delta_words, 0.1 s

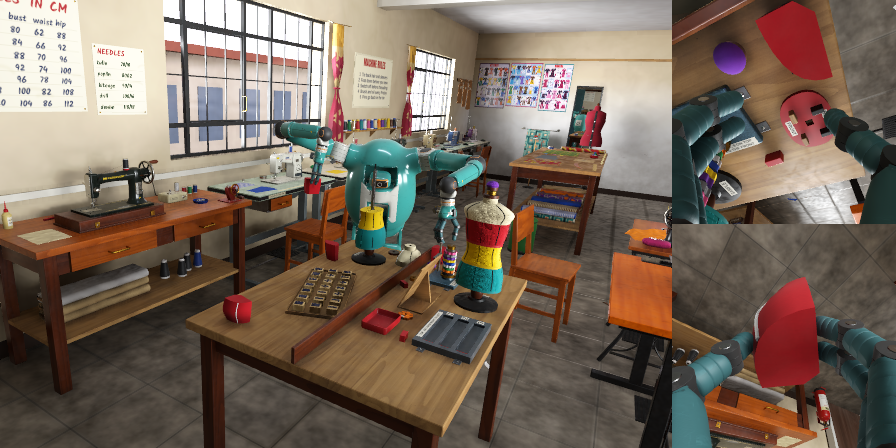R -92 418 2251, -21 98 -4, 15 -1 -99, 44, tips 0 -31 145, 12 29 146, -12 32 146. L 516 581 1900, 8 99 -10, 84 -1 54, 64, tips 0 41 145, 12 -40 146, -12 -40 147. Base. Camera 1492, 1 27 96, 100 -5 0

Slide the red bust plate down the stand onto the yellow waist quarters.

R right 0 close 15t500516496i500488497m500485496 L right 37 down 36 near 17 ccw 9 tipleft 1 open 1t500500500i500499500m500500500 B500500500
